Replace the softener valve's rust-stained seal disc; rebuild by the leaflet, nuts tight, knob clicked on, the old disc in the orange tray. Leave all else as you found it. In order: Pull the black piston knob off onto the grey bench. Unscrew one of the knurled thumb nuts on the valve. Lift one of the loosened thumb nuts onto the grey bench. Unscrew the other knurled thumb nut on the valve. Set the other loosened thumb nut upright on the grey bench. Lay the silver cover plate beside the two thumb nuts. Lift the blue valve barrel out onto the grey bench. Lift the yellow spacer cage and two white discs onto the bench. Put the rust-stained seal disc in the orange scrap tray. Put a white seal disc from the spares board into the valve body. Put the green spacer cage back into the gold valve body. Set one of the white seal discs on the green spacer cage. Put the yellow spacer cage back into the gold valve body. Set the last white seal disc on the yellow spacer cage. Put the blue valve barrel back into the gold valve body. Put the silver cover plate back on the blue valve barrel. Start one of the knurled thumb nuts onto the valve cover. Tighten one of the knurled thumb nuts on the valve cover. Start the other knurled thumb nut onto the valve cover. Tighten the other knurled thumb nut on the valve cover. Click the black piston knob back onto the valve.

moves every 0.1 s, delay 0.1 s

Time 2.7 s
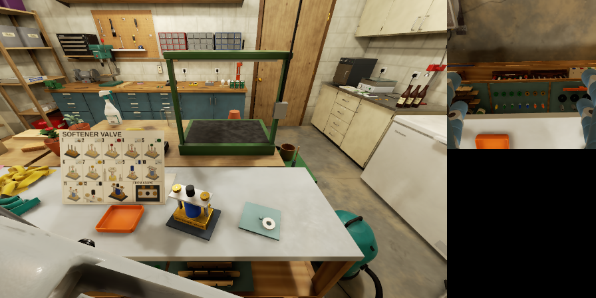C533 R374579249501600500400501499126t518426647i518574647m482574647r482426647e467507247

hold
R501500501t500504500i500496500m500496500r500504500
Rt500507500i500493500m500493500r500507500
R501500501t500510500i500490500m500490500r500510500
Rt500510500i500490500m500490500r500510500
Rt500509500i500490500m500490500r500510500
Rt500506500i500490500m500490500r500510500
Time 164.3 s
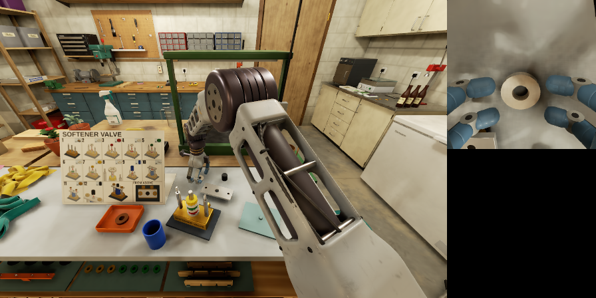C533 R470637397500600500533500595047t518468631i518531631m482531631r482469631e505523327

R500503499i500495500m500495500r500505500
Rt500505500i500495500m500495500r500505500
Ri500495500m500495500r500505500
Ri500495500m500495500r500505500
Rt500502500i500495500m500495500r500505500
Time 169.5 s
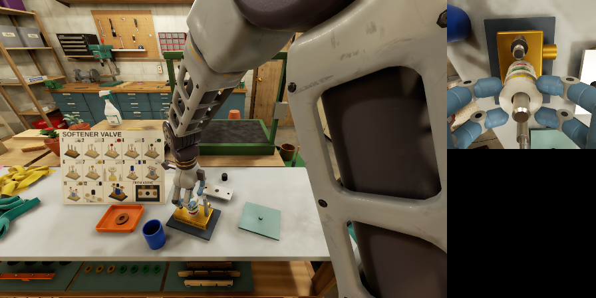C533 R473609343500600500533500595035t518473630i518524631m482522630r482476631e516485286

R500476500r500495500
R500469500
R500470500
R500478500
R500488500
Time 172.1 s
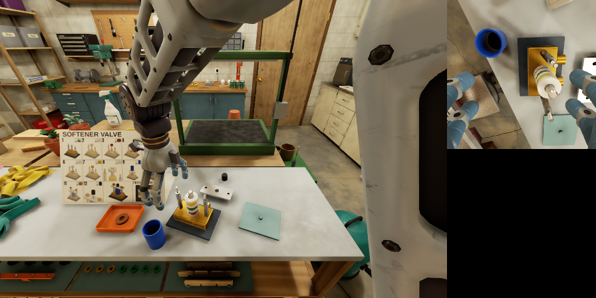C533 R456587331500600500533500595098t518443647i518557647m482557646r482444646e517481273

R471518479t500505500i500489500m500489500r500511500
R477529484t500506500i500489500m500489500r500510500
R484536488t500508500i500495500m500495500r500505500
R490540493t500508500i500495500m500496500r500504500
R494540495t500498500i500498500m500498500
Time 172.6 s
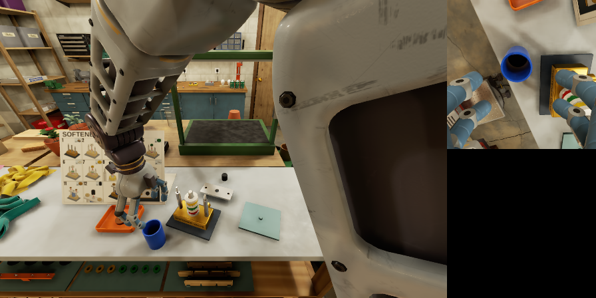C533 R445602323501600500533500595076t518453647i518544647m482544646r482456646e506485276

R497535498t500501500i500491500m500491500r500509500
R499528499t500499500i500499500m500499500r500501500
R500515500t500505500
R500505500t500505500
Rt500503500i500496500m500496500r500504500
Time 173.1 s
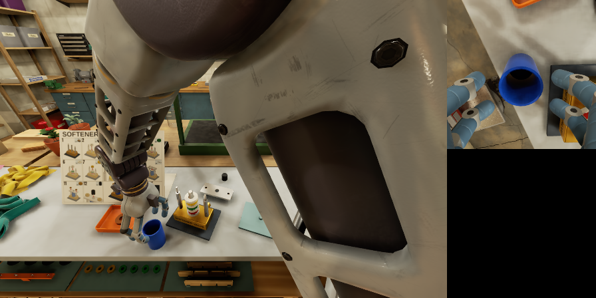C533 R444613323500600500533500595070t518455647i518542647m482542646r482458646e501489280

R500500500i500501500m500501500r500499500
R500502500t500503500i500499500m500499500r500501500
R500514500t500507500i500497500m500497500r500503500
R500524500t500510500i500493500m500493500r500507500
R500519499t500511500i500490500m500490500r500510500
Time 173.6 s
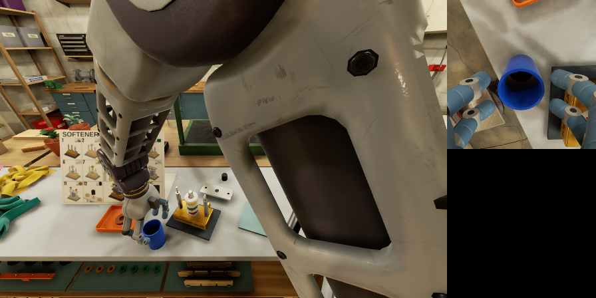C533 R445619323500600500533500595059t518463647i518538647m482538647r482462647e499491282

R500507500t500511500i500489500m500489500r500511500
Rt500502500i500497500m500497500r500503500
R500500500t500507498i500490498m500490498r500510498
Rt500512497i500484496m500484496r500516496
Rt500515496i500480494m500480494r500520494
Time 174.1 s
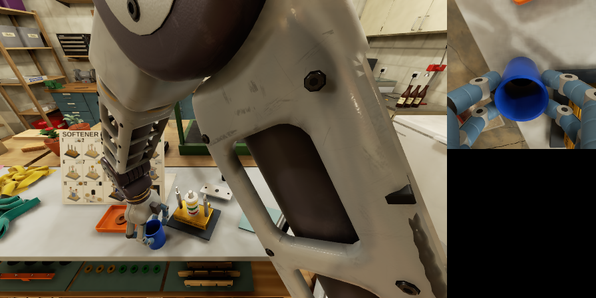C533 R444620323500600500533500595040t519472646i518528646m482529646r482472646e498491282

hold
hold
Rr500517495
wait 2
R500499500
R500495500
R500490500
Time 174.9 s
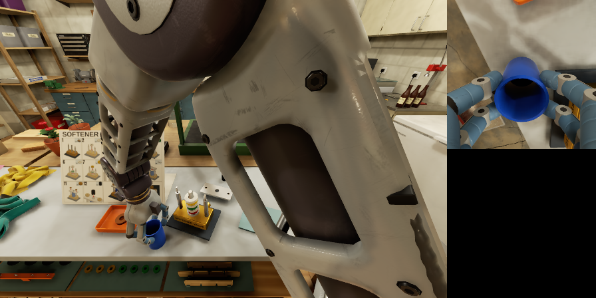C533 R444620323500600500533500595039t519473646i518527646m482528646r482473646e498491282

R500481500
R500471501
R502459502
R504452503
R507448505
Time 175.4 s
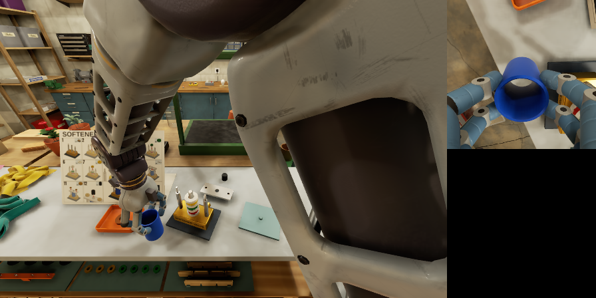C533 R445603323500600500532500595039t519473646i518527646m482528646r482473646e506485276

R510448508
R517451512
R523457517
R531468523
R537480527
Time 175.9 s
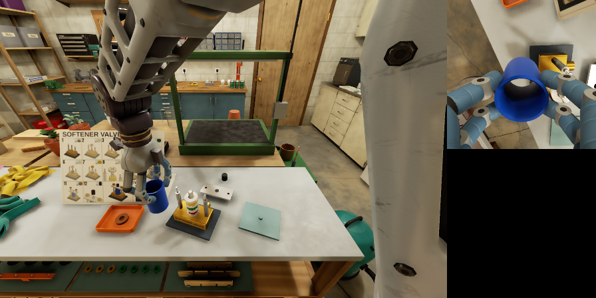C533 R455579331500600500532500595038t519473646i518527646m482528646r482473646e519479271

R539495528
R537506526
R528511520
R519510513
R509506507
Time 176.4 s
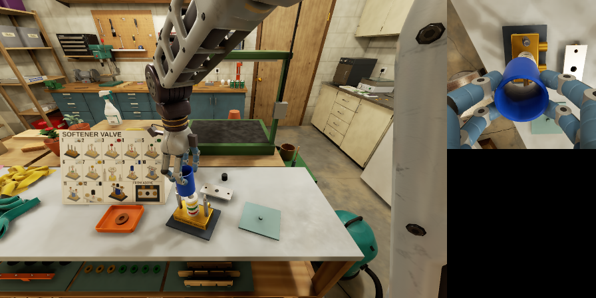C533 R472581342500600500533500595038t519473646i518527646m482528646r482473646e524479274

hold
hold
hold
R499501500
R499503500
R499511500
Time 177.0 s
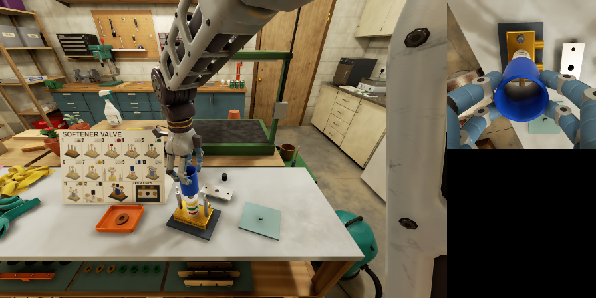C533 R472582343500600500533500595038t519473646i518527646m482528646r482473646e524479275

R500519500
R500526500
R500527500
R500529499
R500529499
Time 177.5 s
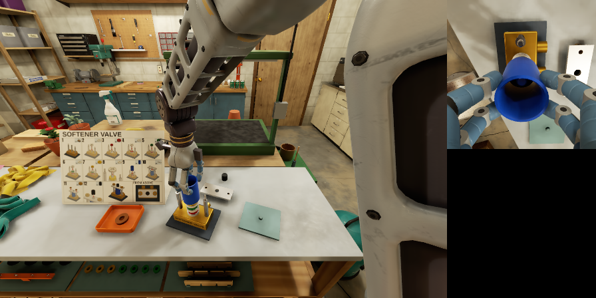C533 R472595343500600500533500595038t519473646i518527646m482528646r482473646e520482280

R500528500
R500527500
R500523500
R500518500
R500509500
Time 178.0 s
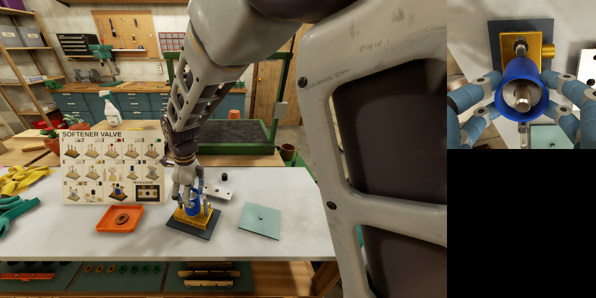C533 R472608343500600500533500595038t519473646i518527646m482528646r482473646e516485285

hold
hold
hold
R500501500t499510497i501487496m501486496r501513496
Rt500503499i500495499m500495499r500505499
Rt500499500i500501500m500501500r500499500
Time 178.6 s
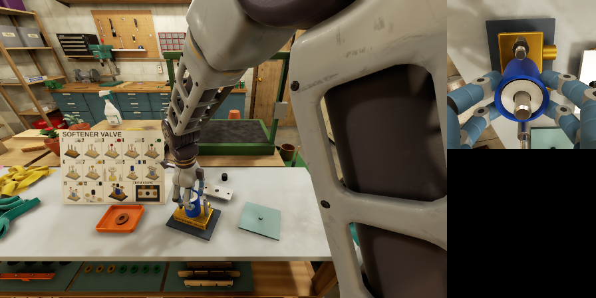C533 R472609343500600500533500595039t519472646i518528646m482528646r482473646e516485286

hold
Rt500499500
R500498500i500501500m500501500r500499500
R500490500t500497500i500503500m500503500r500497500
R500480500t500493500i500507500m500507500r500493500
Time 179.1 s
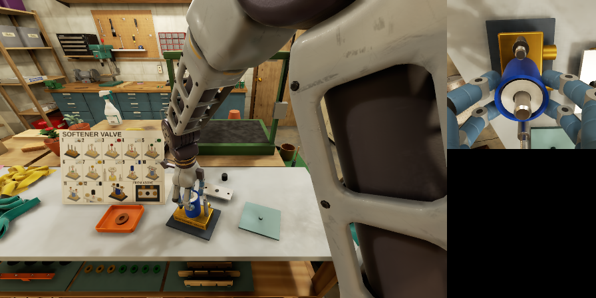C533 R472607343500600500533500595044t519470646i518530646m482531646r482470646e516485285

R500470500t500490500i500510500m500510500r500490500
R501464503t500489500i500511500m500512500r500488500
R508467512t500489500i500512500m500512500r500488500
R516476523t500491500i500510500m500509500r500490500
R524488535
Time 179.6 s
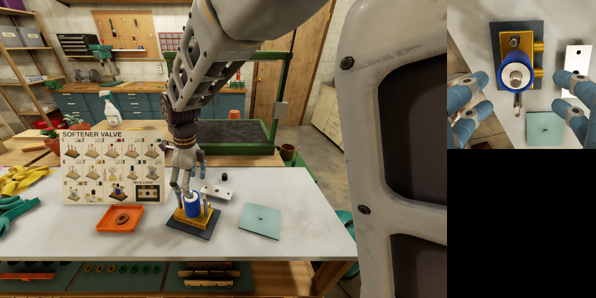C533 R475592347500600500533500595075t519454647i518545646m482546646r482455646e522481281

R528498542
R529513544
R527526540
R522539532
R516547523
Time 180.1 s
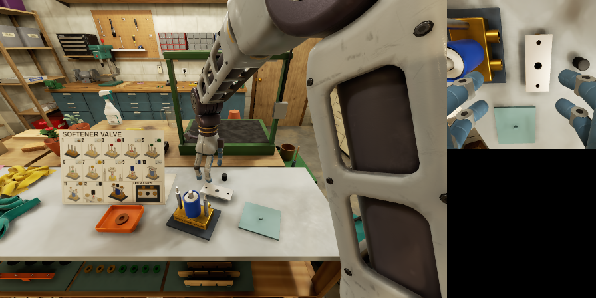C533 R489600368500600499533501595081t519452646i518548646m482548646r482452646e523488296

R510552515
R507552510
R504543505
R501532502
R500517500
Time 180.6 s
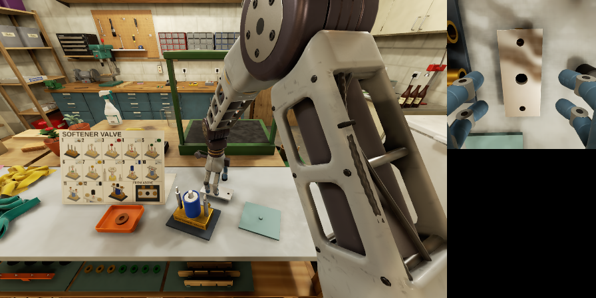C533 R492624373500600499533501595081t519452646i518548646m482548646r482452646e520498309

hold
hold
hold
R500512500t499503500i500498500m500497500r500502500
R500523500t499506500i500494500m500494500r500506500
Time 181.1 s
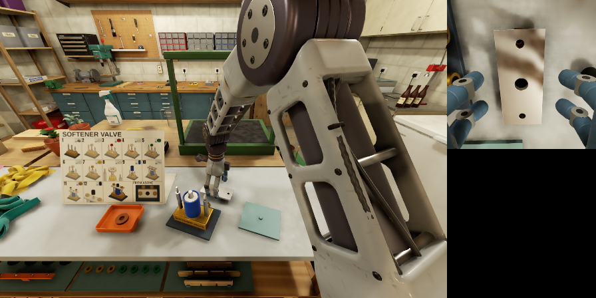C533 R492627373500600500532500595080t519452646i518548646m482548646r482452646e519499310

R500520500t500509500i500491500m500491500r500509500
Rt500511500i500489500m500489500r500511500
Rt500501500i500498500m500498500r500502500
Rt500504500i500492500m500492500r500508500
Rt500501500i500499500m500499500r500501500
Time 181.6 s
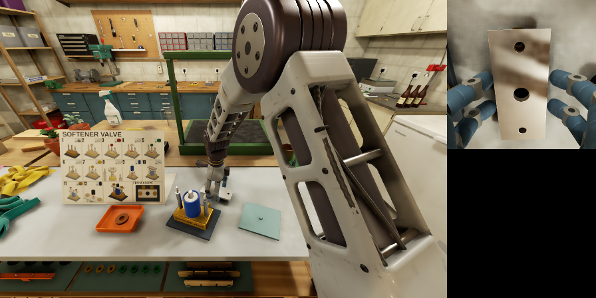C533 R492632373500600500532500595061t518461647i518538646m482538646r482462646e518501313

Rt500505500i500495500m500495500r500505500
Rt500502500i500496500m500496500r500504500
Rt500508498i500488498m500488498r500512498
Rt500513497i500481496m500481496r500519496
Rt500514497i500479495m500479495r500521495
hold
R500499500
R500495500i500481496
R500490500
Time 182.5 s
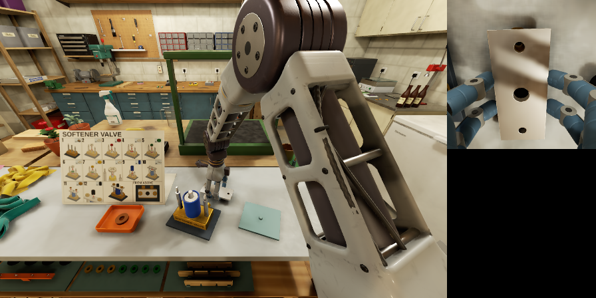C533 R492632373500600500532500595053t518465646i518534646m482534646r482465646e518501312

R499482500
R499474499
R498462497
R496453495
R493450490
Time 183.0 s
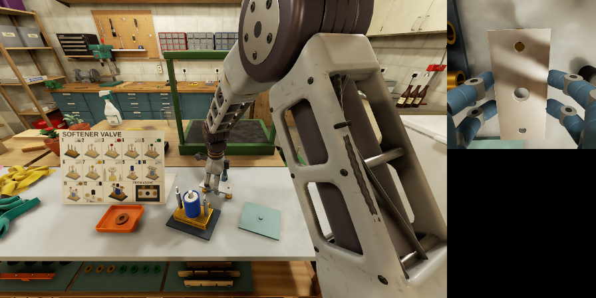C533 R492618372500600500532500595053t518465646i518534646m482534646r482465646e521494304

R490452485
R486456478
R481461472
R476471465
R474482461
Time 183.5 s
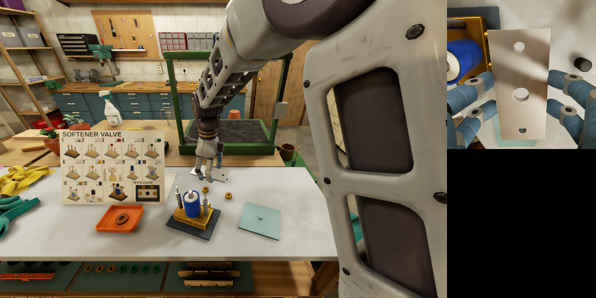C533 R485595361500600500533500595053t518465646i518534646m482534646r482465646e523484288

R474495460
R476504463
R482510474
R490512485
R496508494
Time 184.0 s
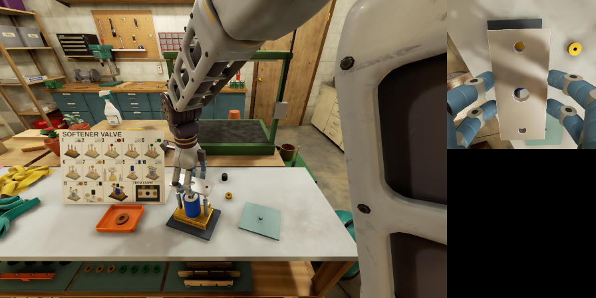C533 R473595344500600500533500595053t518465646i518534646m482534646r482465646e520482280

R499503498
hold
hold
R500500500
R500502500500499500500
R500505500
